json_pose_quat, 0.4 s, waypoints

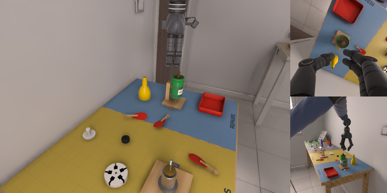R 704 -238 202, 1 0 -100, -39 92 0, 23, tips 0 -24 177, 15 22 178, -15 22 178. Base. Camera 535 401 436, 34 -77 -54, -91 -41 1
{"arm": {"position": [0.704, -0.238, 0.202], "rotation": [0.006, -0.197, 0.980, -0.001], "gripper": 0.023, "thumb": [0.000, -0.024, 0.177], "index": [0.015, 0.022, 0.178], "middle": [-0.015, 0.022, 0.178]}, "base": [0.000, 0.000, 0.000]}

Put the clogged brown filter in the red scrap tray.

{"arm": {"position": [0.672, -0.242, 0.202], "rotation": [0.006, 0.009, 1.000, 0.000], "gripper": 0.024, "index": [0.015, 0.023, 0.178], "middle": [-0.015, 0.023, 0.178]}}
